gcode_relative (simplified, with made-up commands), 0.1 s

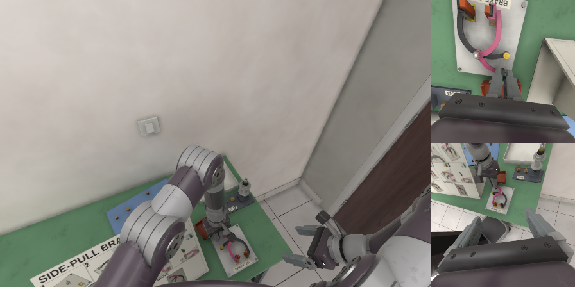R 266 -234 254, 36 55 -75, 79 -61 -8, 94. L 369 -4 50, -8 -3 -100, -43 90 1, 10. Base. Camera 24 -1 908, 72 1 -70, 1 -100 0

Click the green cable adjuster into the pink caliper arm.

T2 G91 G1 X-0.2 Y0.1 Z-1.8 A0.0 B0.0 C0.0 S0.0
